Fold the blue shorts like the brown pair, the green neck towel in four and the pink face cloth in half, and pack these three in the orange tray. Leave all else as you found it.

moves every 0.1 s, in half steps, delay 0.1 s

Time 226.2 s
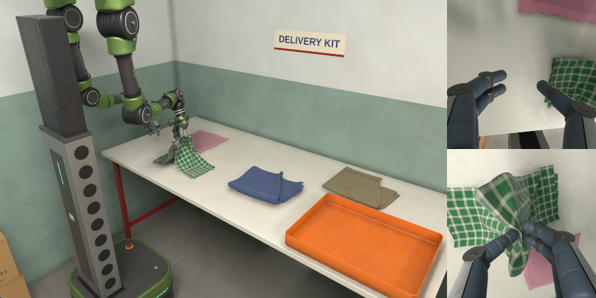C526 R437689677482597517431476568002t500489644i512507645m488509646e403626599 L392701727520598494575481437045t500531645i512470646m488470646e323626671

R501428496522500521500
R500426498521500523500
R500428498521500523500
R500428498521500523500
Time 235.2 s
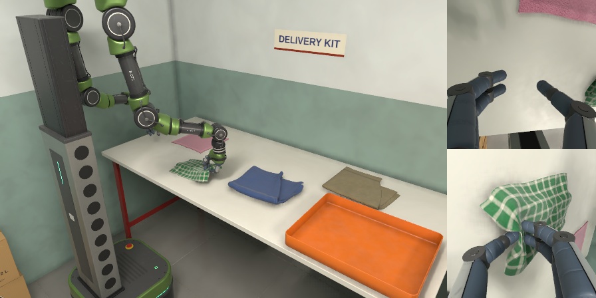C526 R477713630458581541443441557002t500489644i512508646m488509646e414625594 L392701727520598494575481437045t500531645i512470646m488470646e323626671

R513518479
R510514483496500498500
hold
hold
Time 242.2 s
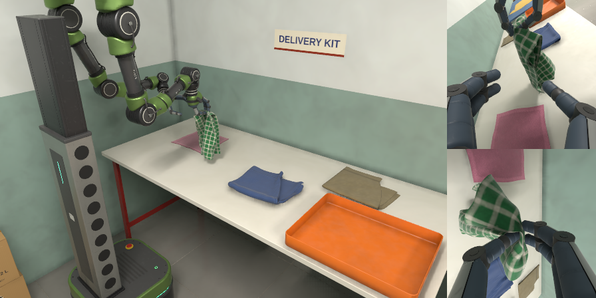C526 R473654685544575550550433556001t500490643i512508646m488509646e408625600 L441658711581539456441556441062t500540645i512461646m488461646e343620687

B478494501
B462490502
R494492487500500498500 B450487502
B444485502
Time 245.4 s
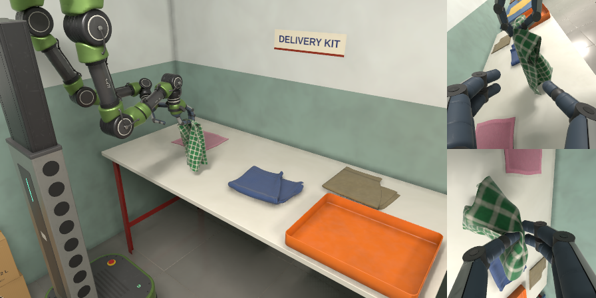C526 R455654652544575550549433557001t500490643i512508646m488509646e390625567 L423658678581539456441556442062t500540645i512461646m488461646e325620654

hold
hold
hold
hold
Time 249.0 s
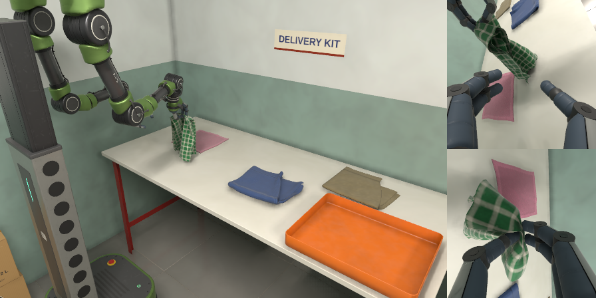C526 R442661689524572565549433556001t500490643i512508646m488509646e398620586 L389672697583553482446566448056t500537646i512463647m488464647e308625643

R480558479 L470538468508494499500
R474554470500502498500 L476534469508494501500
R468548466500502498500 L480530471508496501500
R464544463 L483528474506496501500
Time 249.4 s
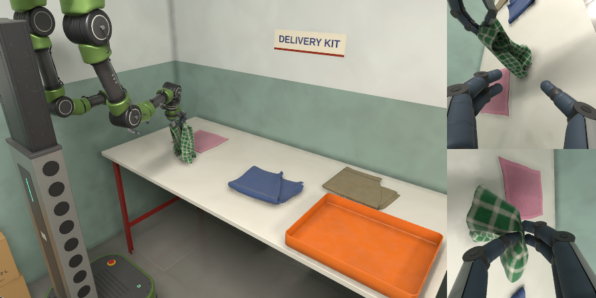C526 R438671686525572565549433555001t500490643i512508646m488509646e395622583 L384678692584554488448569449056t500537646i512463647m488464647e303626634

R463540461500502498500 L483526476506496499500
R463540459500502498500 L485524478506496499500
R461538457 L485524478506496499500
R459536456500502498500 L487522478506496501500
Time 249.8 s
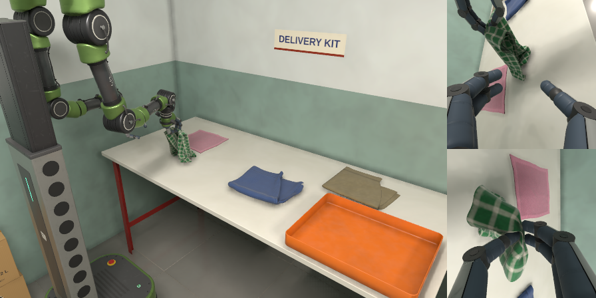C526 R432678680526571565549432555001t500490643i512508646m488509646e391624575 L381683689584554492450571451056t500537646i512463647m488464647e300626629

R459534456 L487522476506496501500
R459534458500500498500 L487520476
R461536459500500498500 L487522476504496501500
R461538459 L487522476504496499500
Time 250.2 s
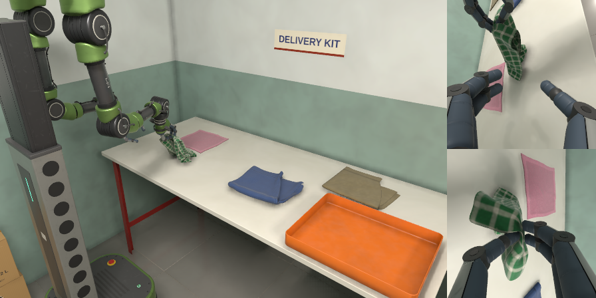C526 R425684673528571565548431554001t500490643i512508646m488509646e387625567 L379687685584554495451572452056t500537646i512463647m488464647e297626624

R461538457500502498500 L485524476506496499500
R461538459 L483526474506496499500
R461540459501502496500 L483528472506496501500
R463540459502502496500 L482530469506496499500
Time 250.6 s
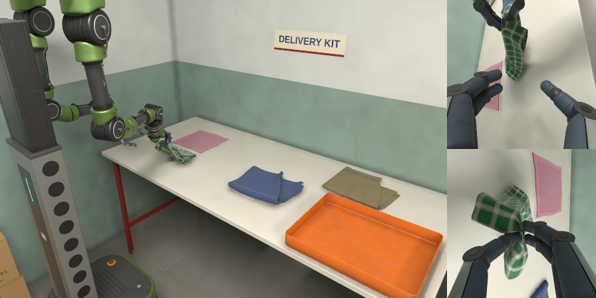C526 R419691666529571565548431554001t500490643i512508646m488509646e384626560 L377691681584554499452574453056t500537646i512463647m488464647e294625620

R463542461502502496500 L482530467506496499500
R465542459502502496500 L480530465506494499500
R465544461502502496500 L481530463504494499500
R465544461502502496500 L481532463504494497500
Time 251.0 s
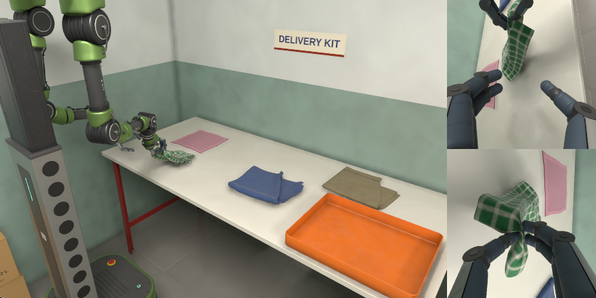C526 R413698660531569565547429553001t500490643i512508646m488509646e382626553 L374697676584553503454576454056t500537646i512463647m488464647e291624615

R463544461502502496500 L481532461504494497500
R465542461502502496500 L481534461506494497500
R463544459501502494500 L481534459506494499500
R465544461503502494500 L481534459506494499500
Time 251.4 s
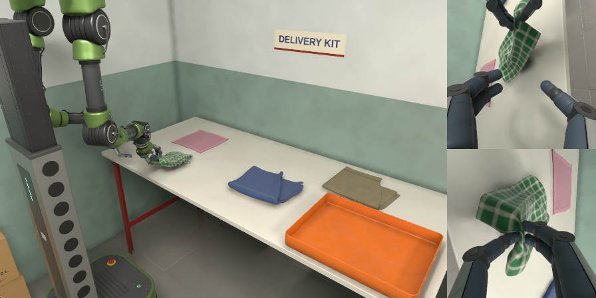C526 R407706653534567566546427551001t500490643i512508646m488509646e381626547 L371702670585552508457578455056t500537646i512463647m488464647e287623610

R465542461 L481534457504494499500
R465544461502502496500 L481534457504496497500
R465542461502502496500 L480534455504496497500
R465544461502502496500 L482534455506496497500
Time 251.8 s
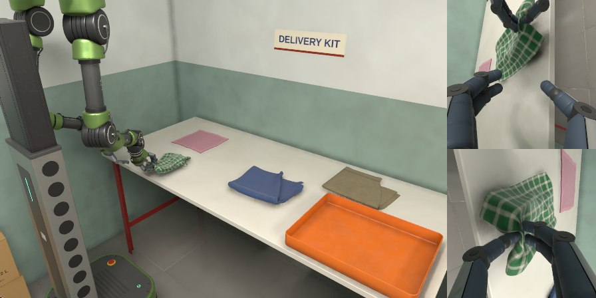C526 R401713647537566566544425550001t500490643i512508646m488509646e381625542 L368708663586550512459580456056t500537646i512463647m488464647e282621607

R468538464502502496500 L481532457504494499500
R472534470 L484528464504494499500
R477526475500502498500 L487522472
R484520482500502498500 L491516479502498498500
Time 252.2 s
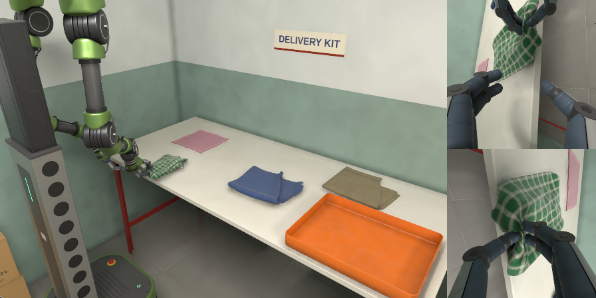C526 R396719641539564566543424548001t500490643i512508646m488509646e383625540 L365714656586549516461581457056t500537646i512463647m488464647e277620605

R489512489
L497504494
hold
hold
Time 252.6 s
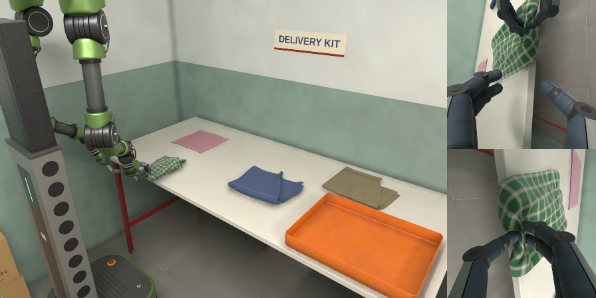C526 R394722640540563566543423548001t500490643i512508646m488509646e384625540 L364715654586548517462582457056t500537646i512463647m488464647e276619605

hold
Rt500522488i500481490
Rt500512494i500490495m500489494
Rt500493500i500509499m500507499
Rt500480502i500521500m500520500
Rt500477503i500523501m500523501
Rt500482502
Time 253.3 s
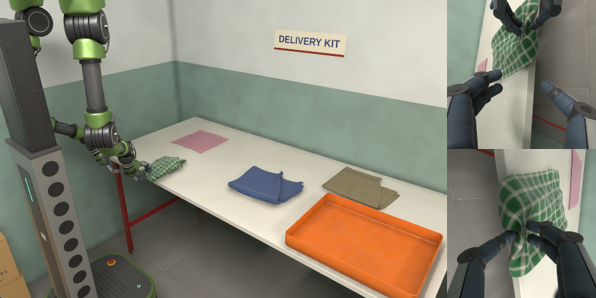C526 R394722639540564566543423548024t500479644i512520646m488520646e384625540 L364715654586548517462582457056t500537646i512463647m488464647e276619605

Rt500493500i500508500m500508500
Rt500499500i500502500m500502500
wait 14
Rt500505500i500495500m500495500
R502500500
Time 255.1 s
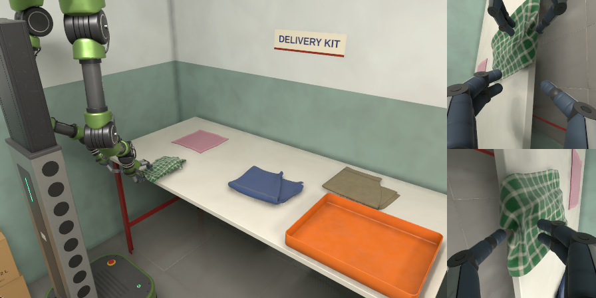C526 R394722639540563566543423548046t500468646i512531646m488531647e384625540 L364715654586548517462582457056t500537646i512463647m488464647e276619605

Rt500505500i500495500m500495500
Rt500505500i500495500m500495500
Rt500505500i500495500m500495500
Rt500505500i500495500m500495500
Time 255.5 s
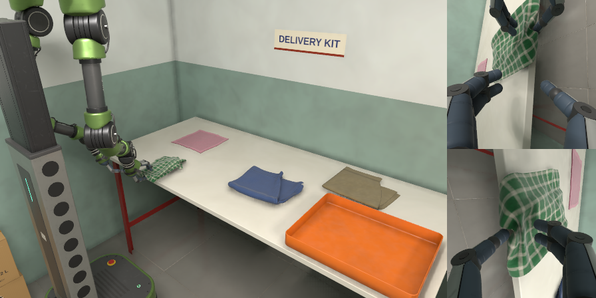C526 R395722640540564566543423548035t500474646i512526646m488526647e384625540 L364715654586548517462582457056t500537646i512463647m488464647e276619605

Rt500505500i500495500m500495500
Rt500505500i500495500m500495500
Rt500505500i500495500m500495500
Rt500505500i500495500m500495500
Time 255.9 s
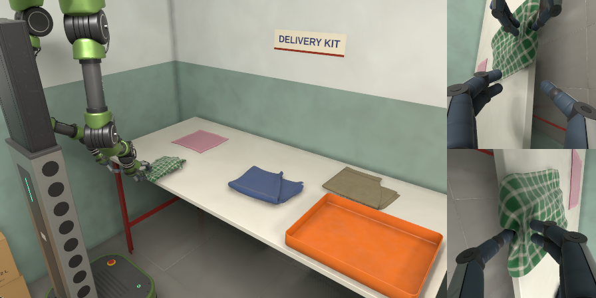C526 R395722640540564566543423548023t500480646i512520646m488520647e384625540 L364715654586548517462582457056t500537646i512464647m488464647e276619605

Rt500505500i500495500m500495500
Rt500505500i500495500m500495500
Rt500505500i500495500m500495500
Rt500505500i500495500m500495500
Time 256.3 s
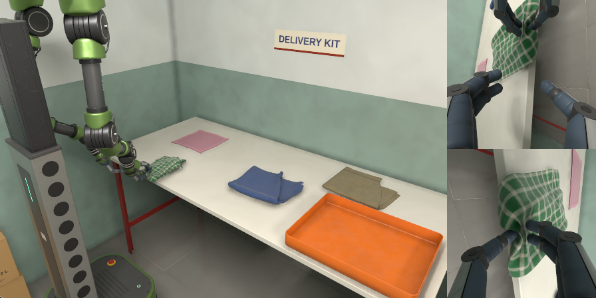C526 R395722640540563566543423548011t500486646i512514647m488514647e384625540 L364715654586548517462582457056t500537646i512463647m488464647e276619605

Rt500505500i500495500m500495500
Rt500505500i500495500m500494500
Rt500506500i500495500m500494500
Rt500505499i500494499m500493499
Rt500502499i500492499m500492499
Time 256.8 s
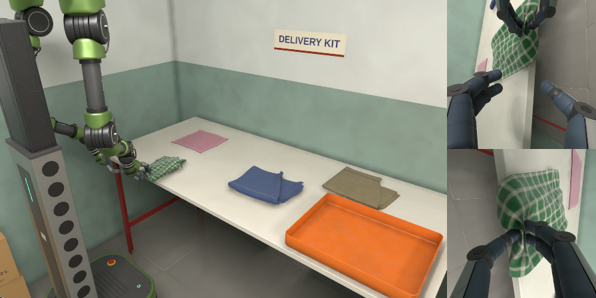C526 R395722640540563566543423548003t500490647i512510648m488509648e384625540 L364715654586548517462582457056t500537646i512463647m488464647e276619605

Rm500493498
Rt500511496i500493497m500492497
Rt500522489i500486492m500485492
Rt500531483i500479488m500478488
Rt500532480i500477487m500475486
Rt500532481
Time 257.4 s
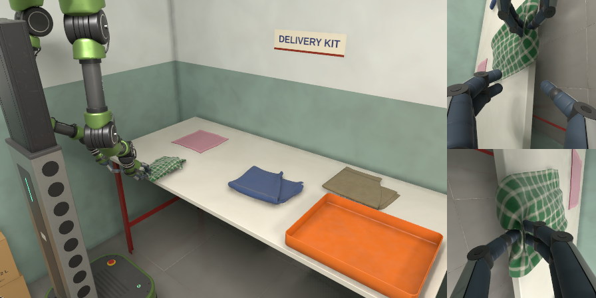C526 R395722640540563566543423548001t500490647i512508647m488507648e384625540 L364715654586548517462582457056t500537646i512463647m488464647e276619605

R500500500t500531481
Rm500476487
R502500502
R502498502
R504496502
R504496502
R504496502
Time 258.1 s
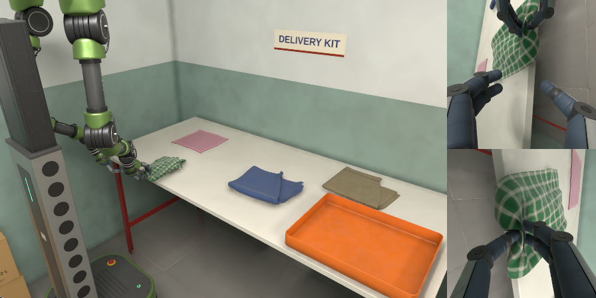C526 R395721640540563566543423548000t500490647i512508647m488507648e383625540 L364715654586548517462582457056t500537646i512463647m488464647e276619605

R503496504
R503494504
R503494504
R504494502
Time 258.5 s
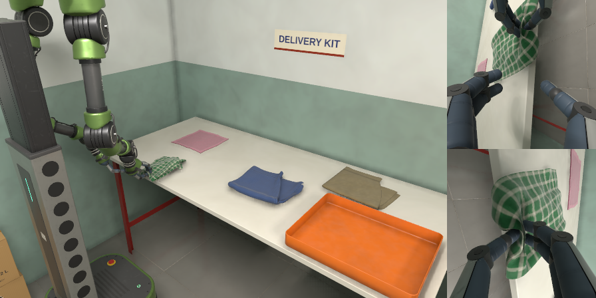C526 R396721641540563566543423548000t500490647i512508647m488507648e383625540 L364715654586548517462582457056t500537646i512463647m488464647e276619605

R504496502
hold
hold
hold
hold
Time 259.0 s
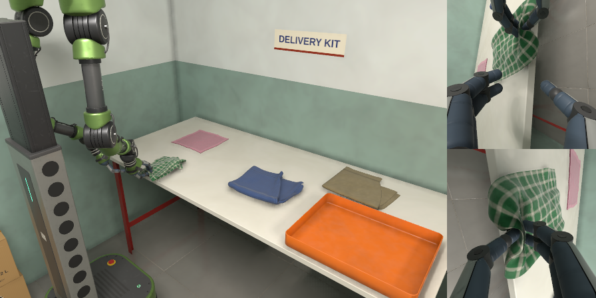C526 R396720641540563566543423548000t500490647i512508647m488508648e383625540 L364715654586548517462582457056t500537646i512464647m488464647e276619605

hold
R500492500 L502498500498502500500
R500486500500498500500 L504496502496506499500
R500476500502496502500 L507494507494510497500
R502470500 L511490509491514495500
R504460501503494504500 L515488512487518492500
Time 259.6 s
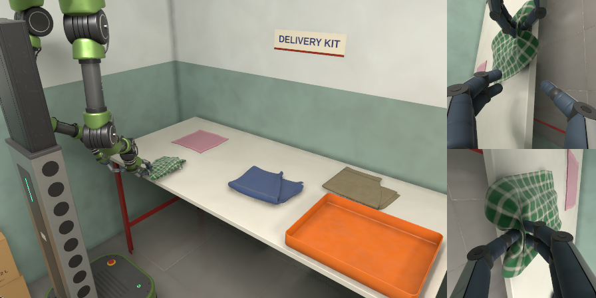C526 R396718641539563567542423548000t500490647i512508647m488508648e383625539 L365715655587548512461581457056t500537646i512463647m488464647e277620605

R506454503503494504500 L516484514485522492500
R507448505503494504500 L520482517483524492500
R509446507501494504500 L522480519483524492500
R513446512501494506500 L524480519483522492500
